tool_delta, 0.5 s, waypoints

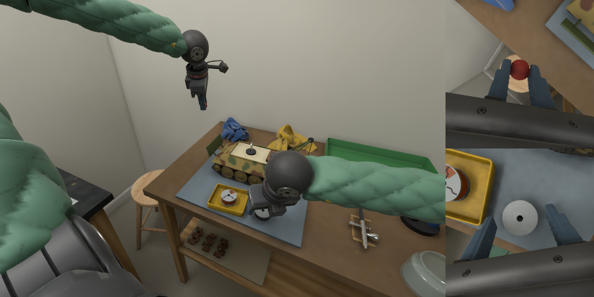R 114 439 355, -5 93 35, 99 0 14, 68. L -72 261 692, 6 94 34, -4 34 -94, 25. Camera 483, 0 56 83, 100 0 0

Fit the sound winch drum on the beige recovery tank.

R495500515500500500460 L500500500500500500475
